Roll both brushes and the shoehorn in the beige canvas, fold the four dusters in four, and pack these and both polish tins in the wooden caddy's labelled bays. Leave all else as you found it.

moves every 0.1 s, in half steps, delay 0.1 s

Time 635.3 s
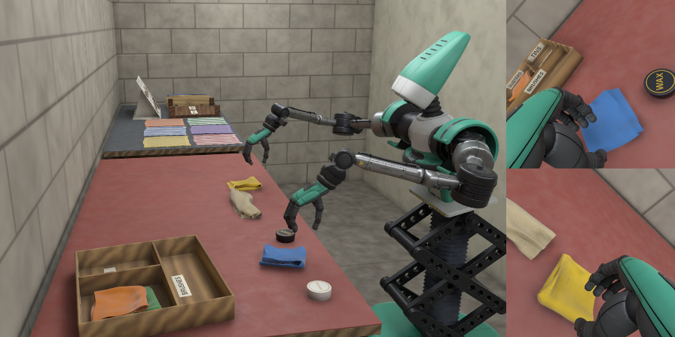C517 R504640740504600500403504476040t514520624i521574625m504574625r487575622l472577610e599609785 L535640572504600500600496492039t515480624i521426625m504426626r488425621l472423610e640602552

R500538500 L498540500
R500540500500500498500 L498540500
R500540500 L500540500500500498500
R500538498502502498500 L500538500
R500536498 L500536500
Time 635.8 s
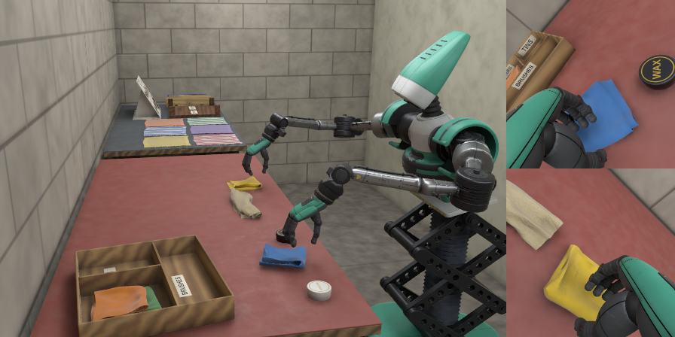C517 R504651740506600501403506477040t514520624i521574625m504574625r487575622l472577610e599612784 L535651572506600500599494492039t515480624i521426625m504426626r488425621l472423610e639605553

R502532500 L500530500
R500524500 L500526500500500498500
R500516500 L500518500
R500512500 L500510500
L500504500
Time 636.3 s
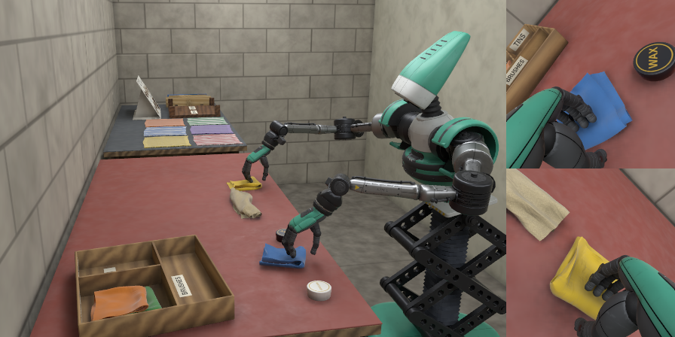C517 R504657740506600502403507477040t514520624i521574625m504574625r487575622l472577610e600614784 L535657572507600500599493492039t515480624i521426625m504426626r488425621l472423610e639607553

hold
hold
L500500500
R500502500 L500502500
L500504500
R502504500 L502504500
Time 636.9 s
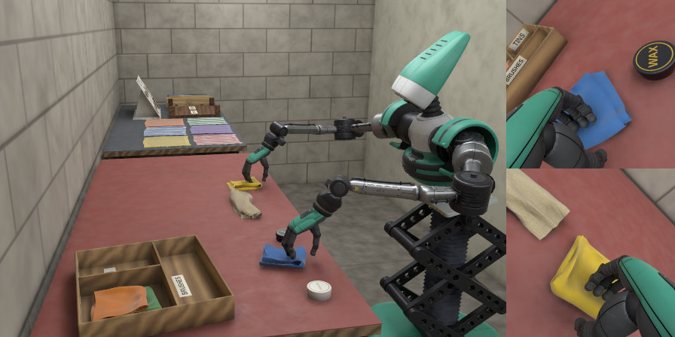C517 R504658740506600502403506477040t514520624i521574625m504574625r487575622l472577610e600614784 L535658572507600500599493492039t515480624i521426625m504426626r488425621l472423610e639608553

L502502500
R502502500 L502502500
R500504500 L500502500
R500504500 L500504500
hold
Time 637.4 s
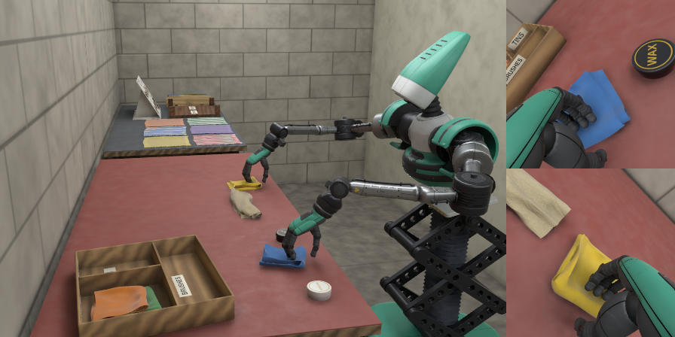C517 R504659740506600502403507477040t514520624i521574625m504574625r487575622l472577610e600614784 L535659572507600500599493492039t515480624i521426625m504426626r488425621l472423610e639608553

hold
R500500500
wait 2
R502500500 L502500500
R504502501 L504502501500498500500
R508502502 L506502501
R510504500 L510504502498496500500
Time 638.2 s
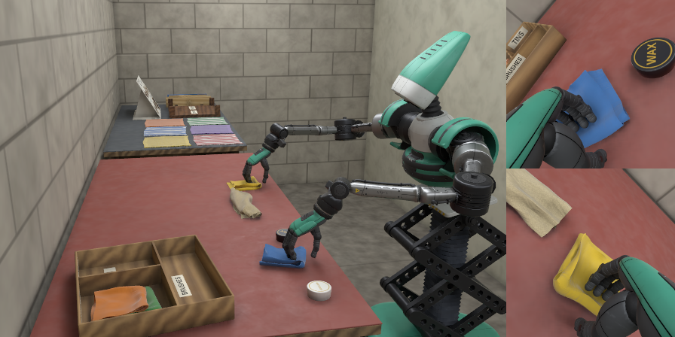C517 R505659740506600502403506477040t514520624i521574625m504574625r487575622l472577610e600614785 L535659572507600500600493493039t515480624i521426625m504426625r488425621l472423610e640608553

R514504501500502498500 L516504501
R518502504 L520502502500494500500
R519502506 L520502502500492500500
R522504504 L522504504500492498500
R525504505500502500500 L525502505500492498500
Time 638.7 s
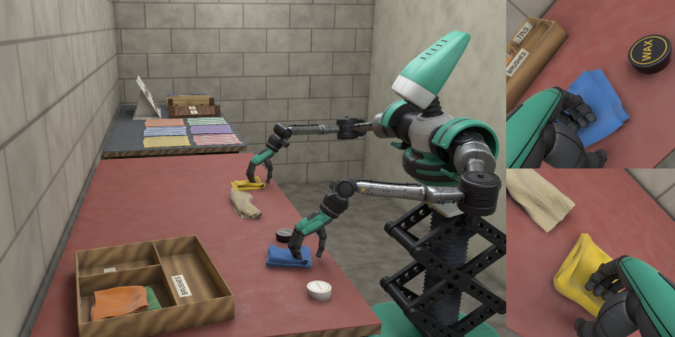C517 R510660740506600502403507478040t514520624i521575625m504574625r487575622l472577610e604613787 L540659573506600500600494499040t515480624i521425625m504426625r488425621l472423610e644607551

R527502506 L529502506500492498500
R529502506500502498500 L530502504500492498500
R529502506i500499500m501500501 L530502504500492500500
R527502506500502498500 L529502506500490500500
R529502506i500498500 L529502506500490498500
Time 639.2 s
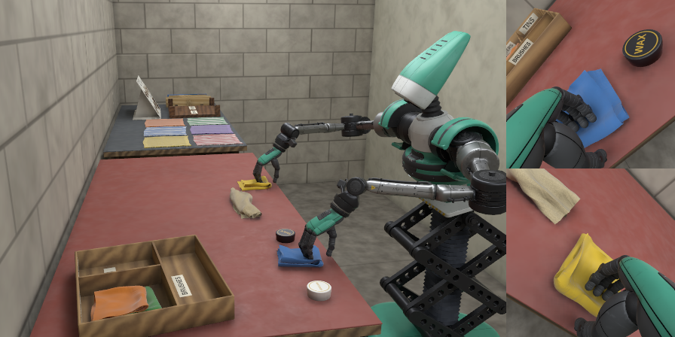C517 R517659742506600501402506480040t514519624i521575625m504575626r487575622l472577610e609611792 L548659574506600500600494507040t515480624i521425625m504426625r488425621l472423610e651605549

R530502504 L529502506500490498500m500500499
R528502504500502498500 L530502504500490498500
R525502505m499500500 L528502504500492498500
R525502505 L526502503500492498500
R524502505500502498500 L524502505500492498500m500500501
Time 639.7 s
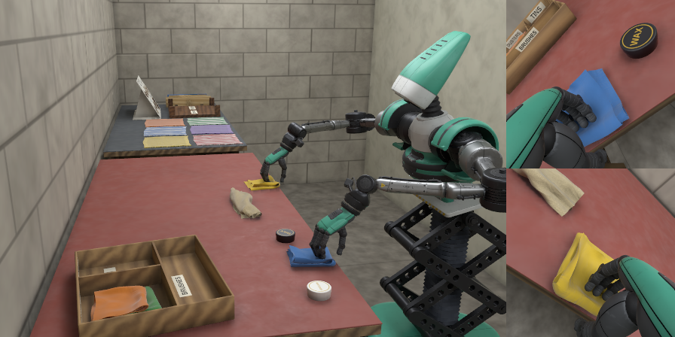C517 R524659743506600501402507481040t514519624i521574625m504574626r487575622l472577610e615608796 L555659575506600501599494516040t515480624i521425625m504426624r488425621l472423610e657603548

R522502504 L522502504500494498500
R518502504i501500500 L520502502500494500500i500501500
R516502503 L518502502500494500500
R512502502 L512502502
R508502502 L508502502498498498500i500501500
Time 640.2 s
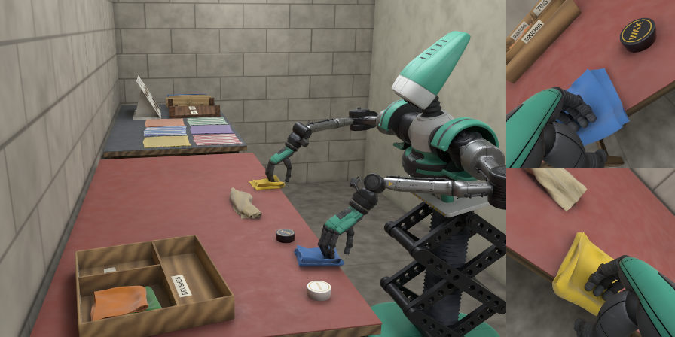C517 R529659744507600502402507482040t514519624i522574625m504575626r487575622l472577610e618605797 L560659576506600501598494521040t515480624i521425625m504425625r488425621l472423610e661602548

Ri500501500
R502502500
Ri499501500m500500499
Li500501500
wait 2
R502502500 L502502500
R504502501m500500501 L504502501
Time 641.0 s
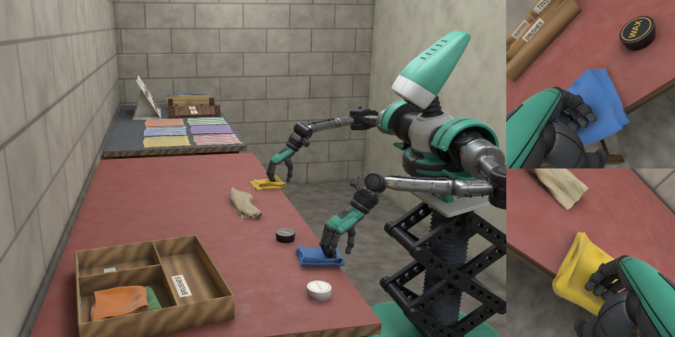C517 R529659744507600501402507482041t514519624i521575625m504575625r487575622l472577610e619605798 L561659576506600501597494521040t515480624i521426625m504426625r488425621l472423610e661602548

R504502501 L506502501
R504502501i500499500 L506502501i500501500
hold
R502502500t501497500i500502500m500503500r500503500l500503500 Lt500503500i500499501m500498500r500497500l501498500
R504498501499502504500t501492500i500508500m501508500r500508500l500508500 L504498501499500504500t500508500i500492501m500492500r500493500l501493500
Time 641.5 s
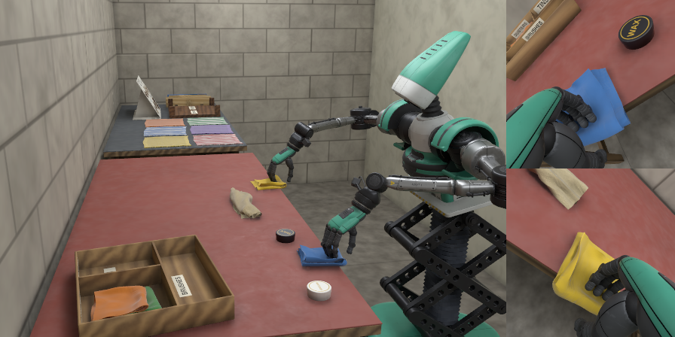C517 R530659744507600501402507482041t515519624i521575625m504575625r487575622l472577610e620604798 L561659576506600501597494521040t515481624i521426626m504425625r488425621l472422610e662601548

R508494502498500510500t500493500i500509500m501509500r500507500 L508494502498500510500i500491500m500490499r500493500
R508492502497500516500i501508500m501508500 L508492502497500516500i501491500m500494500
R508492502496500518500i500502500m500502500 L508492502496502518500i500497499m500499500
R508494502496500520500i500498500m499499500 L506496499496502520500i500501499
R505500503496500522500m499498500 L506500499496500522500
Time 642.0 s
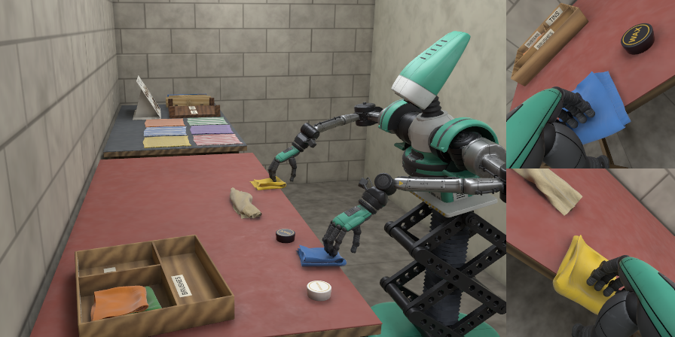C517 R532658744493600499402493482057t515512624i521583625m504584625r487582622l472584610e626599801 L563658576492600498597508521056t515488624i521417625m504418625r488418621l473416610e669598548

R502504500495500524500 L504504499496500522500i500501500
R500506500495500524500m500499500 L502506498495500524500
R500508500495498525500 L500508498495502524500
R500508502495500525500 L498508498495502525500
R500510500495500525500 L500510500495500525500
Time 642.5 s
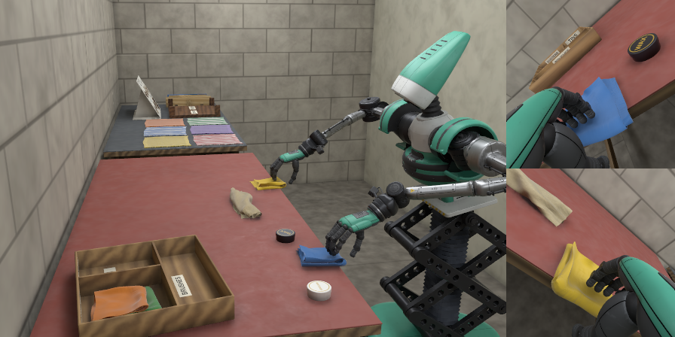C517 R531659744470595494406470483055t515512624i521582625m504582625r487582622l472584610e632594802 L562659576470595494593531520056t515488624i521418625m504418625r488418621l473416610e674596548

R498510500495500525500 L500510498495500525500
R498508500495500525500 L498508498495502525500
R498508500495500525500 L496508499495502524500
R498508500495498524500 L496508497495500524500
R496506499496498522500 L496508497496500522500
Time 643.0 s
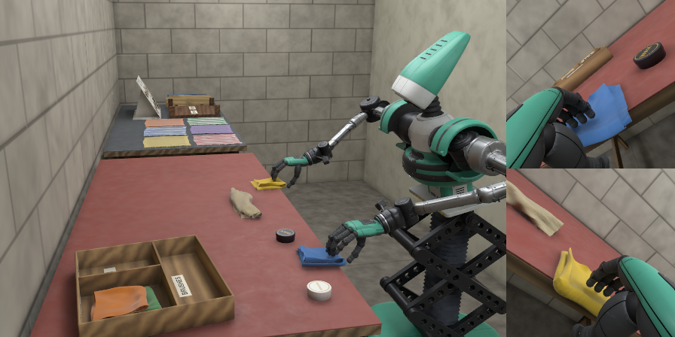C517 R530662744449585490416448484055t515512624i521582625m504582625r487582622l472584610e633595802 L561662575449585490584552517056t515488624i521418625m504418625r488418621l473416610e675596548

R496506499496500522500 L496506497496500520500
R496506499496500520500 L496506497496500520500
R496506499497500516500 L496506497496500518500
R494504499497500514500 L496504499497502514500
R490502498 L490502498
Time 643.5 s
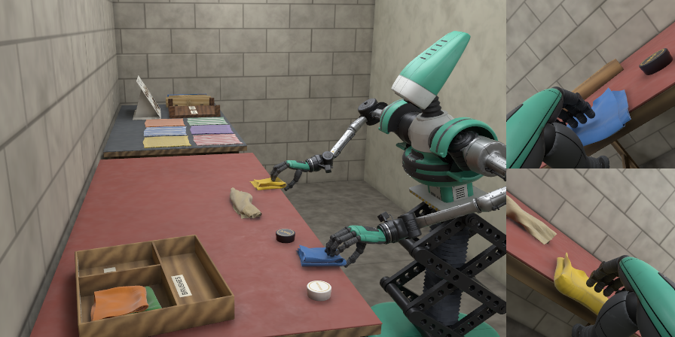C517 R528663744436575487426434486055t515512624i521582625m504582625r487582622l472584610e631598802 L560663574435575488574566515056t515488624i521418625m504418625r488418621l473416610e673599548

R484502497 L484502497500500502500
R482500496 L482500496
R482500496 L484500497
R486498497500500502500 L487498495
R488496498t500502500i500497500m500497500r500498500l500499500 L489496496t500497500i500503500m500503500r500502500l500501500
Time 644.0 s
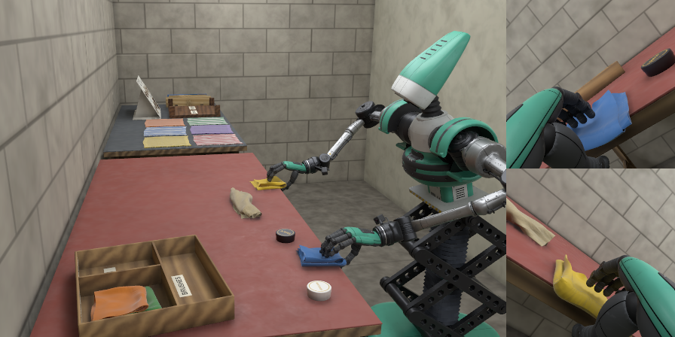C517 R524663743435575487427433486055t515512624i521582625m504582625r487582622l472584610e628601801 L555663573435575488573566515056t515488624i521418625m504418625r488418621l473416610e671601548

R492494498t501506500m500498500l500497500 L492494498t501494500m500501500l500502500
Rt500502500i500498500m500498500r500498500l500500499 Lt500498500i500502500m500502500l500500499
R502496500t500502500i500499500r500496500l500496499 L500496500t500498500i500501500r500504500l500503499
R504496501t500508499i500495499m500497499r500494500l500495500 L504496501t500492499i500505500m500504500r500507500l500506500
R504496501t500504500i500495500m500495500r500496500l500496500 L504496501t500496500m500505500r500504500l500504500
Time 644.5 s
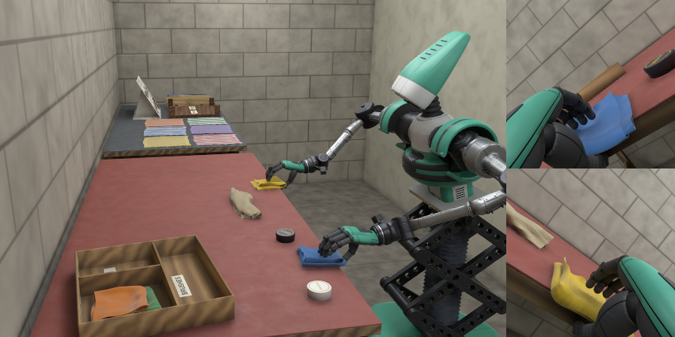C517 R523662743434574487427433486047t515517624i521578625m504579625r487577622l472580609e628601801 L555662573435575487573566515047t515483624i521422625m504421625r488423621l473420609e670601548

R504496501t500501500i500499500m500499500r500496500l500496500 L504498501t500496500i500505500m500505500r500505500l500505500
R504496501t500507499i500496500m500497500r500497500l500496500 L504496501t500498500i500504500m500505500
R506498501t500503500i500496500m500496500r500495500l500496500 L506496501t500497500i500502500m500501500r500505500l500505500
R506498501l500496500 L506496501t501489498i500506499m500502499r500504500l500505500
R504496501t500501501i500496500m500495500r500495500l500495500 Lt500497500i500504500m500504500r500504500
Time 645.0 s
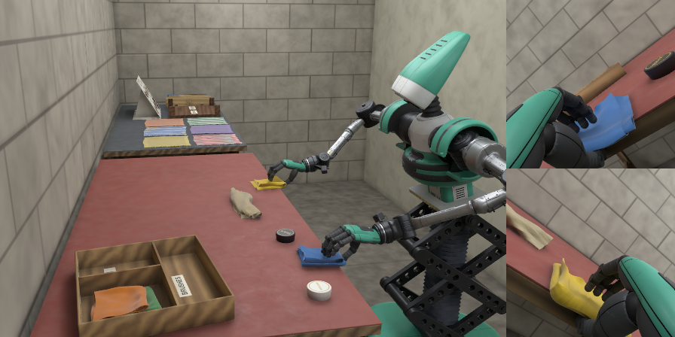C517 R524662743434574487427433486035t515523624i521572625m504573625r488571622l472573609e629600801 L556661573435575487573566515033t515476624i521429625m504427625r488430621l473427609e671600548

R504496501t500502500i500496500m500495500 L504496501t500498500i500504500r500503500l500503500
R504496501t500503500i500496500m500495500r500495500l500495500 L504496501t499500501i500503500m500504500r500505500l500504500
R504496501t500504500i500496500m500495500 L506496501t500498500i500504500m500505500
R504496501i500496500m500495500r500495500l500495500 Lt500497500i500504500r500505500l500505500
R506496501t500503500i500496500m500495500 L504498501t500497500i500504500m500504500
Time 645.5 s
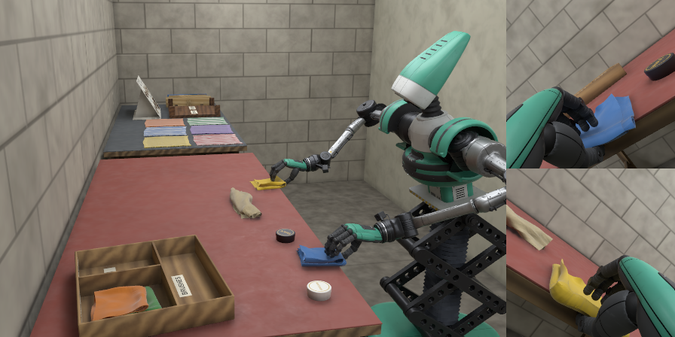C517 R525661743434574487427433486024t515527624i521566625m504566625r488565622l472567609e630599802 L557661574435575487573566515023t515472624i521435625m504434625r488436621l473433609e672599548

Rt500504500i500496500m500495500r500495500l500495500 L504496501t500497500i500504500m500505500r500504500l500505500
R504498501t500504500i500496500m500495500 L504496501t500497500i500504500r500503500
R504496501t500504500i500496500m500495500r500495500l501495500 L504496501t500497500i500504500m500505500r500505500l500505500
R506496501t500504500i500496500m500496500 L506496501t500497500i500504500m500505500
Rt500504500i500496500 Lt500497500
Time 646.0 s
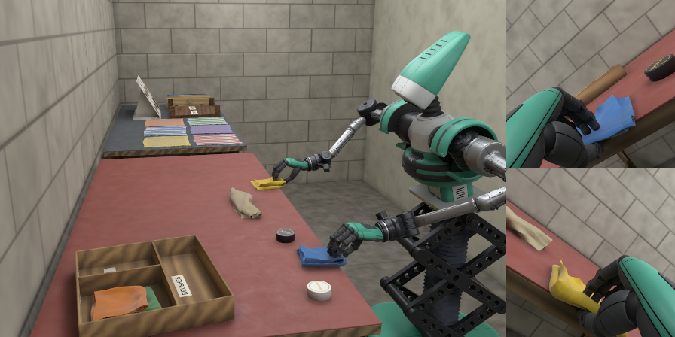C517 R527660743434574487427433486012t516532624i521559625m504558625r487558622l473560609e631598802 L558660574435575487573566515012t515468624i521441625m504441625r488442621l472440609e673598548

Rt499504500 Lt500497500
Rt500506498i500497499m500498499r500496500l500496500 L502500500t499496500i500504500m500504500r500503500l500503500
R502498500t501514495i500493497m500495498r500494500l500494500 Li500504500m500505500r500505500l500505500
Rt502521492i499489496m500493498 L502498500t500496500i500505500m500505500
Lt500496500i500505500m500505500r500505500l500505500
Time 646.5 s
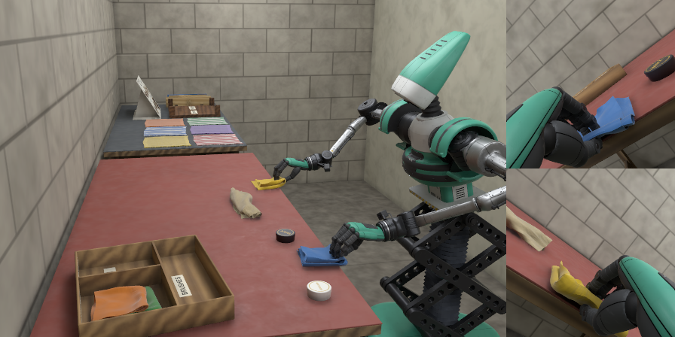C517 R527660744434574487427433486001t515539623i521555624m504555625r487552622l473554609e631598802 L558660574435575487573566515003t515464624i521446626m504446626r488447622l472445609e674598548

Lt500495500i500505500m500506500r500505500l500505500
Ri500489496m501493497r500498499l500499500 Lt500494500i500507499m500506500r500505500l500505500
Rt502519492 Lt501491497m500503498
Rl500499500 Lt502480493i499512495m500507496
Rt502519492l500499500 Lt503471489i498516494m501509495
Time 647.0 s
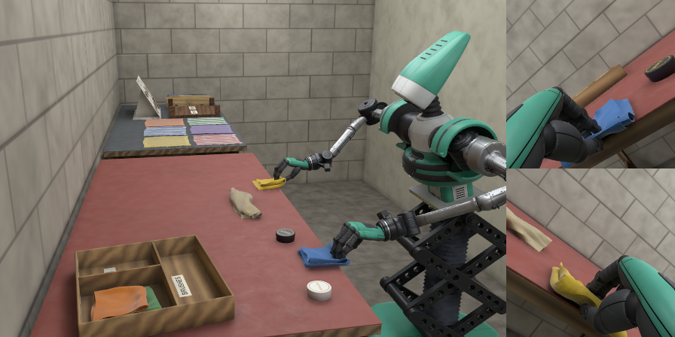C517 R527660744434574487427433486001t515539623i521555625m504555625r487551622l473552609e631598802 L558660574435575487573566515001t515465625i522449626m504449626r487451622l472451609e674598548

Lt503470489
Ri499488496 Lm501509496
Li493512495
Rm500493497r500498500
Rt502520492m500492497l500499500 Li494513494
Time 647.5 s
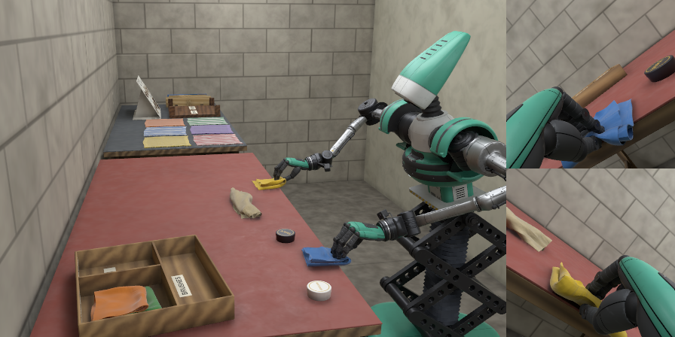C517 R527660744434574487427433486001t515539623i521555625m504555625r487551622l473552609e631598802 L559660574435575487573566515000t513462625i522450626m503449627r487452622l472451609e674598548

Lt505473489i497515493m502511495
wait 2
Rt502521491i499488495 Li494513494
hold
R500502500
Ri500488495 Li495514494
hold
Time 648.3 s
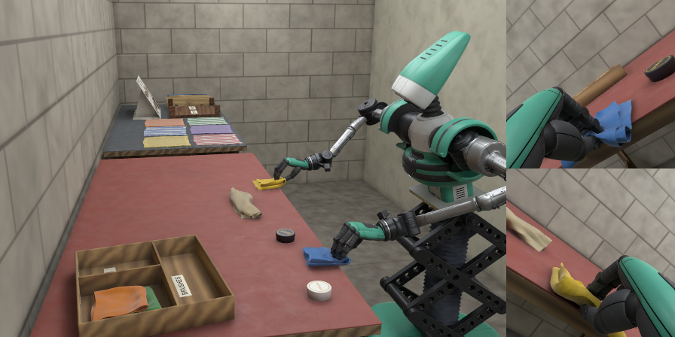C517 R527660744434574487427433486001t515539624i520555625m504554625r487550622l473551609e631598802 L559660574435575487573566515000t513461625i524450625m504448628r487452622l472451609e674598548

hold
hold
R500498500 L498498502
R498494500 L498494502
R496488499 L496488499
R494482499 L495482497
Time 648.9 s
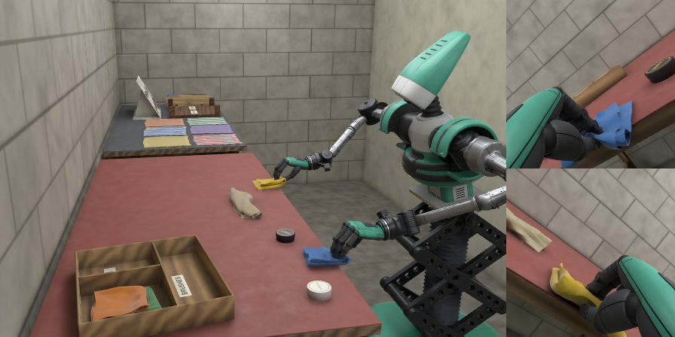C517 R527659744435574487427433486000t515539624i520555625m504554625r487550622l473551609e631597802 L558658574435575487573566515000t512461625i523451625m504448628r487452622l472451609e674598548

R494478499r500499500 L494478499
R494474499 L494474499
R492472498 L492472498
R490472500 L492472498
R490470498 L490472500
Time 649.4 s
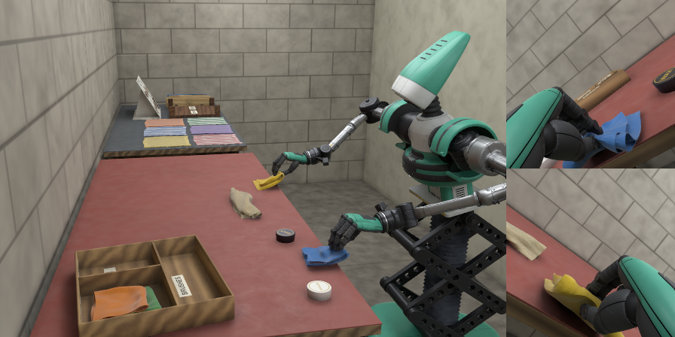C517 R524652743435574487427433486000t515539623i520555625m504554625r487549622l473551609e632596802 L556652574435575487573566515000t512461625i523451625m504448628r487452622l472451609e675596548

R492470498 L490472500
R490468498 L490468500500502500500
R489466496500500498500 L489466502
R485462493 L487462505500504498500
R484460491500500498500 L484460507
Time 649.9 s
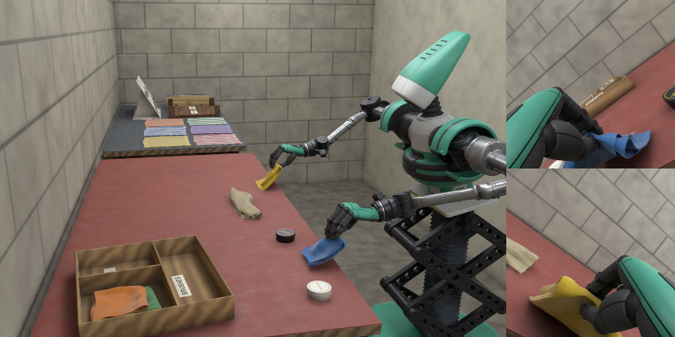C517 R521643742435575487426434486000t515539623i520555625m504554625r487549622l473551609e633594802 L553643574435575489574566514000t512461625i523451625m504448628r487452622l472451609e676595549

R484458489500500498500 L482458507498504500500
R484458487500500498500 L482458509498504500500
R484458487500500498500 L482458509500504498500
R484460487 L482460511
R487466485 L480464510500502500500
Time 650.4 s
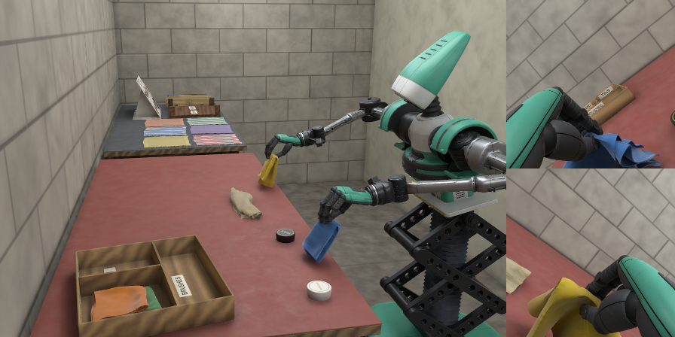C517 R517632739437576487425435486000t515539623i520555625m504554625r487549622l473551609e630595802 L548632577436576491575565511000t512461625i523451625m504448628r487452622l472451609e674595548

R491470482500500498500 L480470510500504500500
R494474480 L481474514
R495476476500498500500 L480478520500502498500
R495478473500496500500 L478478526500502498500
R494478468 L477480532
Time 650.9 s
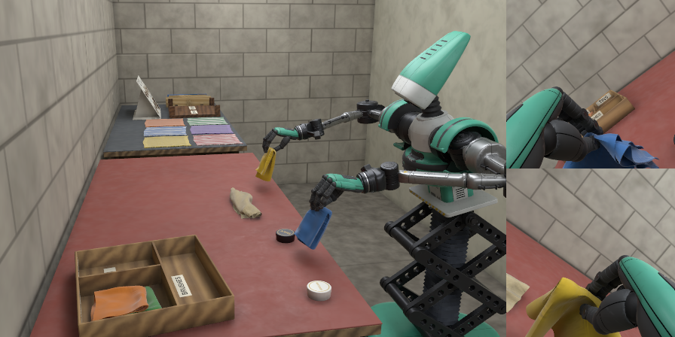C517 R515625733438577487425436484000t515539623i520555625m504554625r487549622l473551609e626598801 L542625582437577493577564509000t512461625i523451625m504448628r487452622l472451609e668598548

R495480464500498498500 L476480538500502500500
R496480458500496498500 L475480542500504498500
R497480456 L475480544e453510503
R495482454500498500500e464518485 L476480548500502500500
R495482452500498500500e459514479 L475480552500502500500
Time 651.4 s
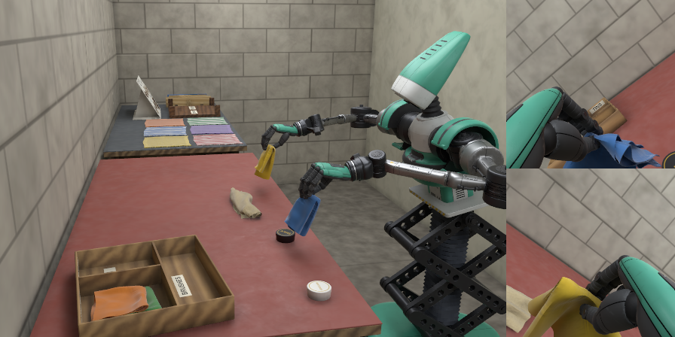C517 R513620721439578485424437482000t515539623i520555625m504554625r487549622l473551609e617604797 L535620593437578494577563507000t512461625i523451625m504448628r487452622l472451609e655602548

R495482452500498498500 L475484552500502500500
R495484452500498498500 L475486552500502500500
R497484454500498500500 L477484551500502500500
R497486456500498500500 L478486549500502498500
R498488459500498500500 L480488547
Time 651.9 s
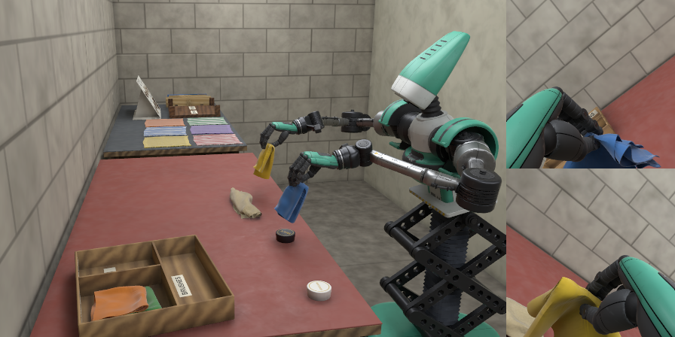C517 R512616708440579485424438481000t515539623i520555625m504554625r487549622l473551609e607608791 L529616608438578495578562506000t512461625i523451625m504448628r487452622l472451609e640605552

R497488463500498500500 L483488543500502500500
R497490467 L484488538
R498492471500498500500 L487490532500502500500
R499492475 L490494527
R501494484 L492496519
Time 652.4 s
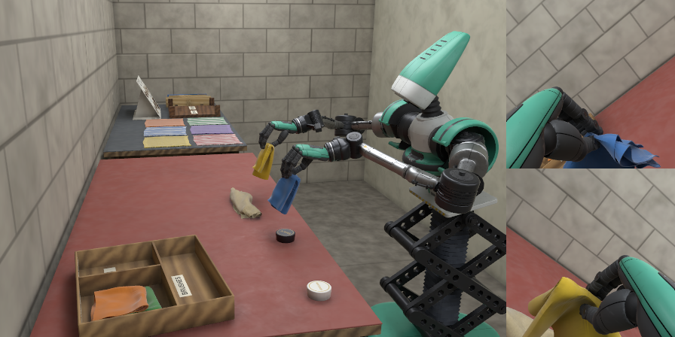C517 R511613699441579484424438479000t515539623i520554625m504554625r487549622l473551609e600611785 L525613618439579496579562504000t512461625i523451625m504448628r487452622l472451609e630607557

R500496490 L496496511
L499498506
hold
hold
hold
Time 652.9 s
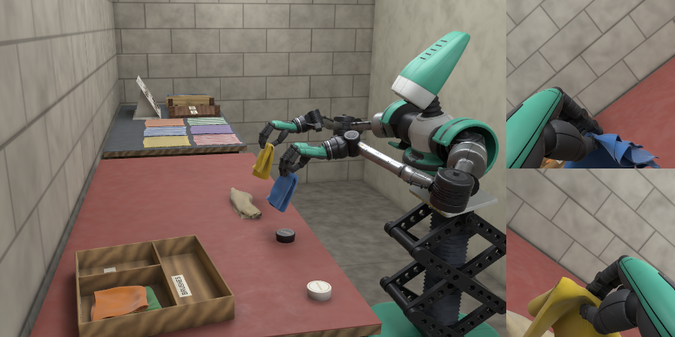C517 R511613698440579484424438479000t515539623i520554625m504554625r487549622l473551609e599611784 L524613619438579496579562504000t512461625i523451625m504448628r487452622l472451609e629607558

hold
hold
hold
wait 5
B501500500
B503501502
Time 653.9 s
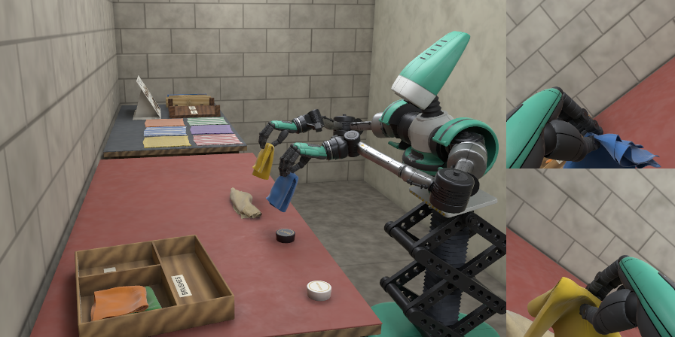C517 R511613698440579484424438479000t515539623i520554625m504554625r487549622l473551609e599611784 L524613619438579496579562504000t512461625i523451625m504448628r487452622l472451609e628607558

B507503504
R500500498500500498500 B510505505
B514507506
R498500498 B517508508
B520509510
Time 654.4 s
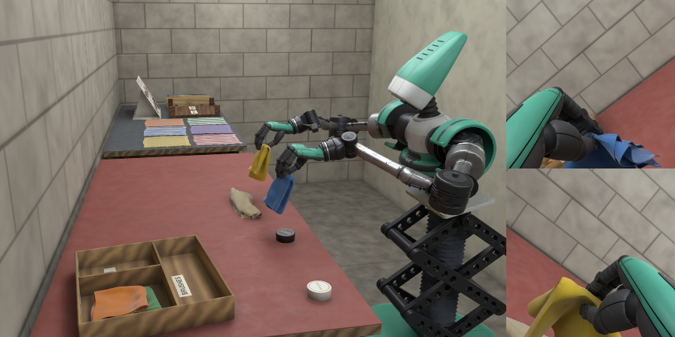C517 R505613691441579483424439478000t515539623i520554625m504554625r487549622l473551609e591611778 L520613612438579495578562506000t512461625i523451625m504448628r487452622l472451609e625607553

B522510511
B525512512
B528513513
B531514515
B533515516
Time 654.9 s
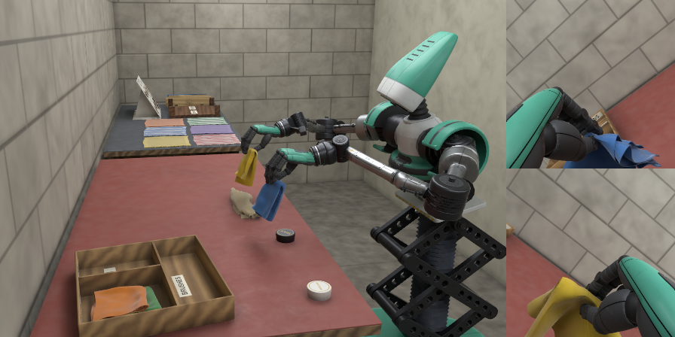C517 R492613674442579480425439474000t515539623i520554625m504554625r487549622l473551609e573611765 L510613596439579492578562510000t512461625i523451625m504448628r487452622l472451609e619607542

B534517517
B536517517
B537518518
B538518519
B539519519
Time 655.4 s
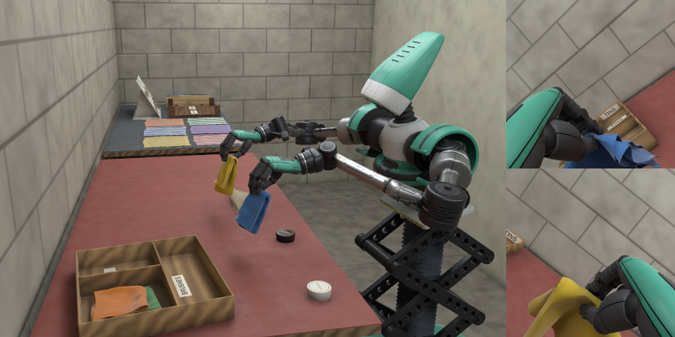C517 R475613648444579476427439469000t515539623i520554625m504554625r487549622l473551609e549611745 L498613572440579487577562515000t512461625i523451625m504448628r487452622l472451609e610607525

B540519519
B540519519
B540519520
B540519520
B539518519
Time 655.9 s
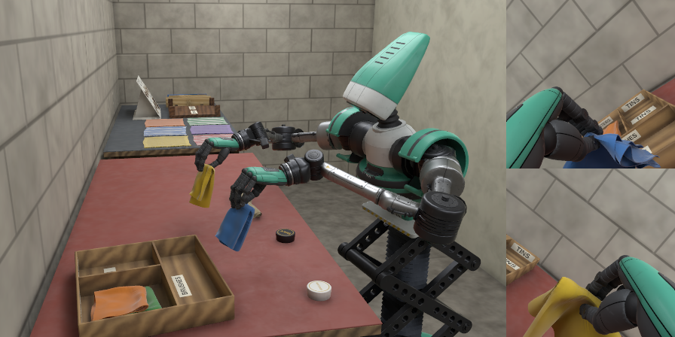C517 R458613619446579472430439464000t515539623i520554625m504554625r487549622l473551609e525611721 L487613545441579483576562521000t512461625i523451625m504448628r487452622l472451609e602607507

B538518518
B536518518
B535517517
B534516516
B532515515
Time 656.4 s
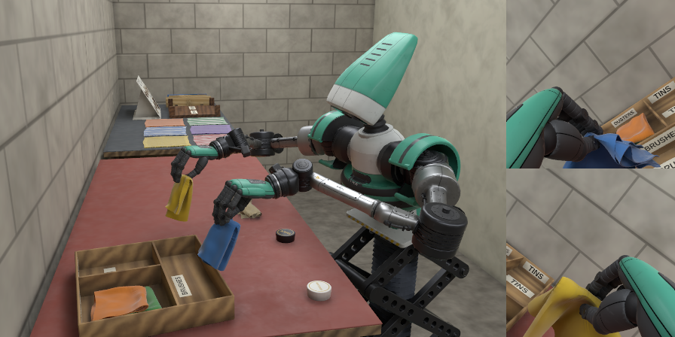C517 R444613592448579468432439459000t515539623i520554625m504554625r487549622l473551609e505611698 L479613519442579479574562526000t512461625i523450625m504448628r487452622l472451609e596607489

B529514515
B527512514
B525511512
B522510510
B519509509
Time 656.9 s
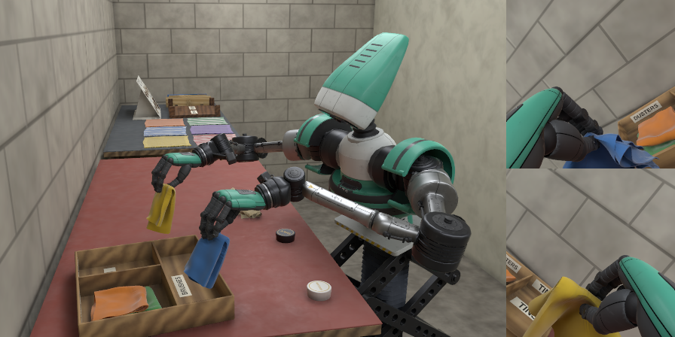C517 R436613571450579466434439456000t516539623i520554625m504554625r487549622l473551609e491611681 L473613501443579476573562529000t512461625i523450625m504448628r487452622l472451609e592607476

B516507508
B512506506
B509504504
B506503503
hold
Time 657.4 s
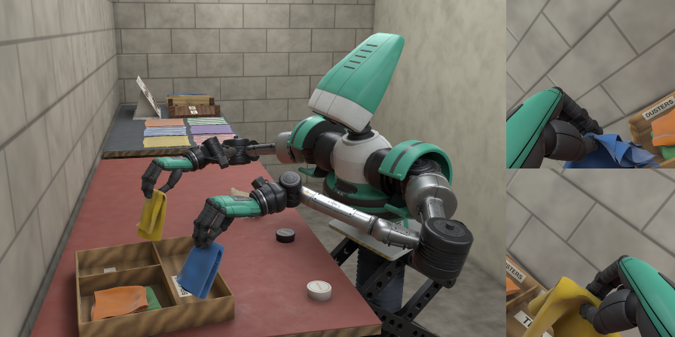C517 R432613562450579465435439454000t516539623i520555625m504554625r487549622l473551609e485611673 L472613493444579475572562531000t512461625i523450625m504448628r487452622l472451609e591607471

hold
hold
hold
hold
hold
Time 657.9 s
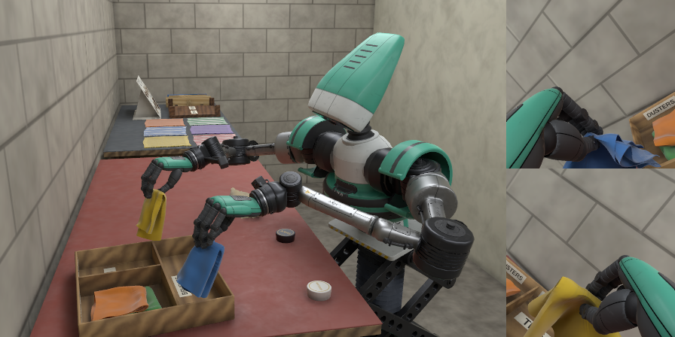C517 R432613562450579465435439454000t516539623i520555625m504554625r487549622l473551609e485611673 L472613493444579475572562531000t512461625i523450625m504448628r487452622l472451609e591607471

hold
hold
hold
hold
hold
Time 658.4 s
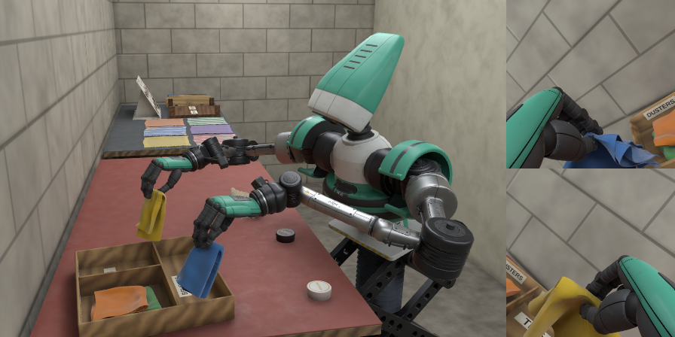C517 R432613562450579465435439454000t516539623i520555625m504554625r487549622l473551609e485611673 L472613493444579475572562531000t512461625i523450625m504448628r487452622l472451609e591607471

hold
hold
hold
L498500502
L492500500
